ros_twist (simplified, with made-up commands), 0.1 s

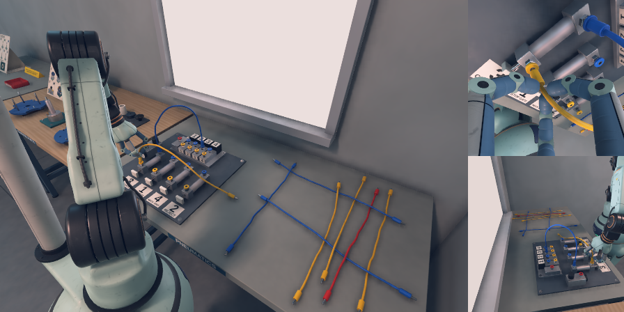R 317 397 99, 16 -34 -93, 40 -83 38, 9, tips 0 -17 133, 9 5 133, -9 5 133. Base. Camera -120 -369 693, 65 46 -60, 57 -82 -1

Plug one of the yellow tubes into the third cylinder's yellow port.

twist: {linear: {x: 0.000, y: 0.000, z: 0.000}, angular: {x: 0.00, y: 0.00, z: 0.00}}
gripper: {position: 0.000}
thumb: {thumb_x: 0.000, thumb_y: 0.000, thumb_z: 0.000}
index: {index_x: -0.013, index_y: -0.008, index_z: -0.004}
middle: {middle_x: 0.012, middle_y: -0.009, middle_z: -0.004}
cmd_vel: {linear: {x: 0.000, y: 0.000}, angular: {z: 0.00}}
